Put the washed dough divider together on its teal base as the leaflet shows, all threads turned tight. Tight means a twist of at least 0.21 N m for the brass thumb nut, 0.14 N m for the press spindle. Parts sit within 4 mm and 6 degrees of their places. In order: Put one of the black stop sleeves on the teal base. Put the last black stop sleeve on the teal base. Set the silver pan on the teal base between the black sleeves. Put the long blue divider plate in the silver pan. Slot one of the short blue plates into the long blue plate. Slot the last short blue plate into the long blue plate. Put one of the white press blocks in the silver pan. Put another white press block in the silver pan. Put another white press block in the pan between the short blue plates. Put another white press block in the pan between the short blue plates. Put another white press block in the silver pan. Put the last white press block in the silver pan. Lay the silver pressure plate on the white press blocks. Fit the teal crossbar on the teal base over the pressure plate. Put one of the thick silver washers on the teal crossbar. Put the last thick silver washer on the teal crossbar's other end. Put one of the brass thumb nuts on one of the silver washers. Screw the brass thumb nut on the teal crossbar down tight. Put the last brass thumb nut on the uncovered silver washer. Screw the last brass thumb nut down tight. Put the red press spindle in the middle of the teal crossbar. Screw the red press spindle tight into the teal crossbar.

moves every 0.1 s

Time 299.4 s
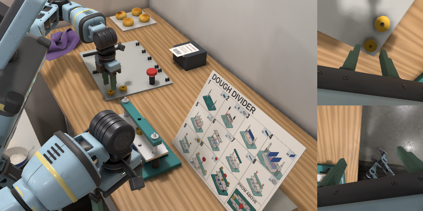C538 R476687395501600500435500424110e415654352 L447732577500600501564501423042e394669632

hold
L500503500
L500507500
L500512500
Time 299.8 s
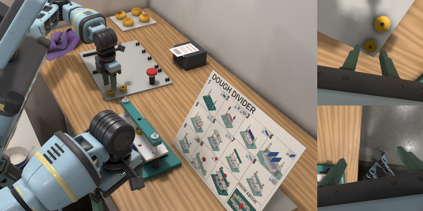C538 R476687395501600500435500424110e415654352 L448734577500600501564501423042e395670632

L500514500
L501515500
L500513500500499500500
L500509500
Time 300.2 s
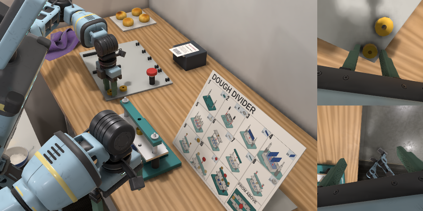C538 R476687395501600500435500424110e415654352 L448740577500600501564501423042e396670632

L500505500
hold
hold
hold
L500500500500500500460
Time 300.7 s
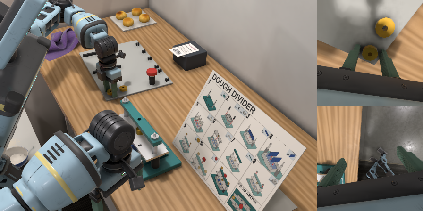C538 R476687395501600500435500424110e415654352 L448741577500600501564501423042e396671632

L500500500500500500460
L500500500500500500462
hold
L500497500
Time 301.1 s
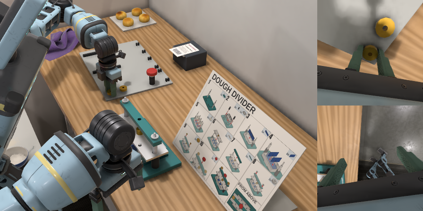C538 R476687395501600500435500424110e415654352 L448741577500600501564501423030e396671632

L500491500
L500479500
L500465500
L500454500
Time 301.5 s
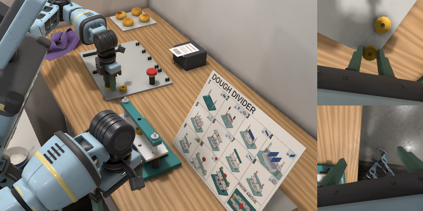C538 R476687395501600500435500424110e415654352 L448732577500600501564500423030e394670632

L500448500
Re500500501 L500446499e503486499
L501448498
L504455492500499501500
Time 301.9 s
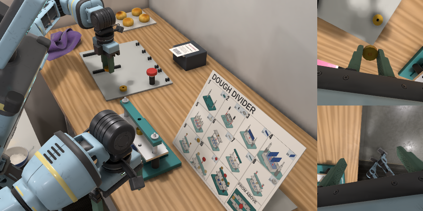C538 R476687395501600500435500424110e415654352 L448709576500600501564501423030e395665632

L508466481500497501500
L515479468500495500500
L519491457500493500500e544476480
L522497452500492500500e548476474
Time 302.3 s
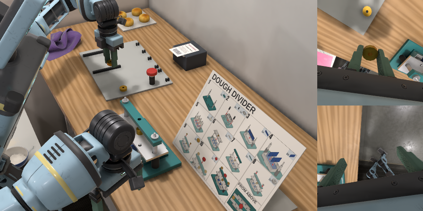C538 R476687395501600500435500424110e415654352 L453700564499600501570501428030e410656626

L522499450500492500500e548478469
L522500450499492500500e545481466
L522500449499492499500
L523499449499492499500
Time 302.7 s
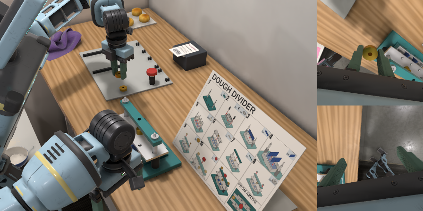C538 R476687395501600500435500424110e415654352 L463699543499600502578502437030e430647612

L523499450500492500500
L522499450500492500500e532489457
L522500450499492499500e528490455
L523499450499492499500e525493454
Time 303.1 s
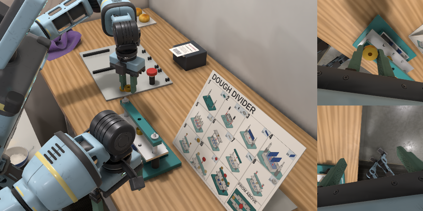C538 R476687395501600500435500424110e415654352 L473699521499600502585502447030e445643592

L523499450499492499500e523496452
L523500450500492499500e520498450
L523500450500492500500e517499447
L522500450500492500500
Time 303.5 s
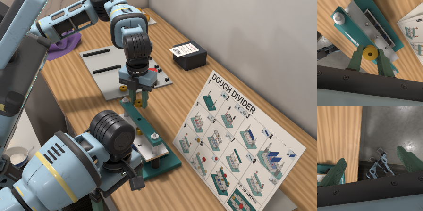C538 R476687395501600500435500424110e415654352 L482699499499600502591502458030e454641570

L523499450499492499500
L522501453499492499500
L520504458500493499500
L515507468500495499500
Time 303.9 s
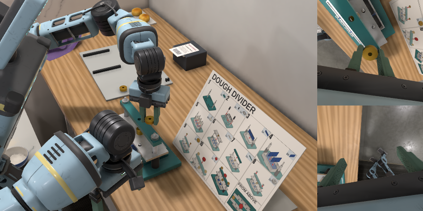C538 R476687395501600500435500424110e415654352 L491699479499600502595502468030e457644548

L510509481500497499500
L505507493499498499500
L502503498
hold
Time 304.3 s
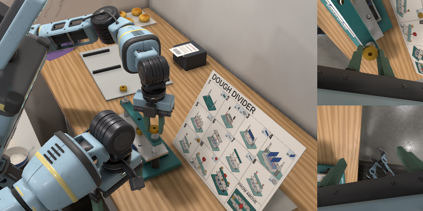C538 R476687395501600500435500424110e415654352 L494702474500600501596501472030e458647542

hold
hold
L500501501
L501502501
L501504501e500498498
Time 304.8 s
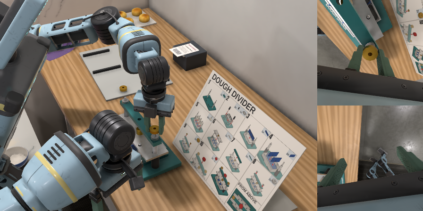C538 R476687395501600500435500424110e415654352 L494703474500600501596501471030e458647542

L500505500
L499506500
L500506500
L501504500
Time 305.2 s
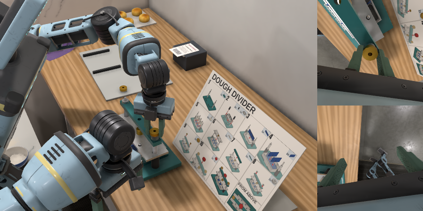C538 R476687395501600500435500424110e415654352 L494705474500600501596501471030e458647542

L500503500
hold
hold
L500502500501521500500
L500502500501542500500
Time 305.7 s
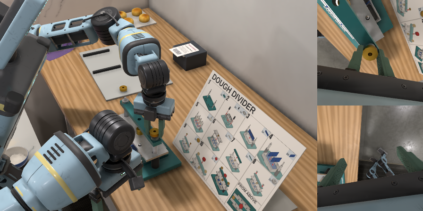C538 R476687395501600500435500424110e415654352 L494705474500600501592501461030e458648542

L500501500500551500500e502505500
L500501500500552500500
L500501500500552500500
L500501500500550500500e502506500
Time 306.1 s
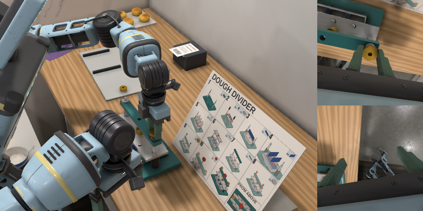C538 R476687395501600500435500424110e415654352 L494705474500600501539501408029e459651542

L500501500500551500500
L500501500500551500500
L500500500500551500500e501503500
L500500500500551500500
